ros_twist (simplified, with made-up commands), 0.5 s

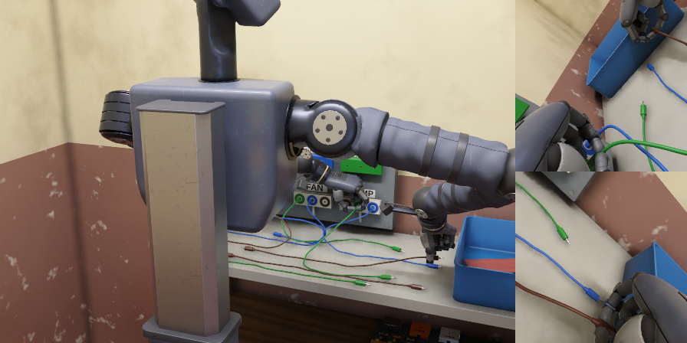R 401 -402 49, 2 -9 -100, 100 -9 3, 0, tips 17 37 105, 19 56 107, 6 45 62, -10 43 56, -22 42 51. L 595 -180 89, 24 -34 -91, 6 94 -34, 0, tips 19 -38 105, 19 -52 107, 7 -45 63, -10 -43 56, -22 -41 51. Base. Camera -971 -456 673, 90 34 -28, 35 -94 -2

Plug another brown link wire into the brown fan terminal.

right_twist: {linear: {x: 0.000, y: 0.000, z: 0.000}, angular: {x: 0.00, y: 0.00, z: 0.00}}
right_gripper: {position: 0.000}
right_thumb: {thumb_x: 0.000, thumb_y: 0.000, thumb_z: 0.000}
right_index: {index_x: 0.000, index_y: 0.000, index_z: 0.000}
right_middle: {middle_x: 0.000, middle_y: 0.000, middle_z: 0.000}
right_ring: {ring_x: 0.000, ring_y: 0.000, ring_z: 0.000}
right_little: {little_x: 0.000, little_y: 0.000, little_z: 0.000}
left_twist: {linear: {x: -0.022, y: -0.004, z: 0.002}, angular: {x: 0.00, y: 0.00, z: 0.00}}
left_gripper: {position: 0.005}
left_thumb: {thumb_x: -0.006, thumb_y: 0.057, thumb_z: 0.036}
left_index: {index_x: -0.013, index_y: -0.062, index_z: 0.034}
left_middle: {middle_x: -0.002, middle_y: 0.001, middle_z: 0.014}
left_ring: {ring_x: 0.001, ring_y: 0.003, ring_z: 0.011}
left_little: {little_x: 0.001, little_y: 0.004, little_z: 0.011}
cmd_vel: {linear: {x: -0.001, y: 0.000}, angular: {z: -0.001}}
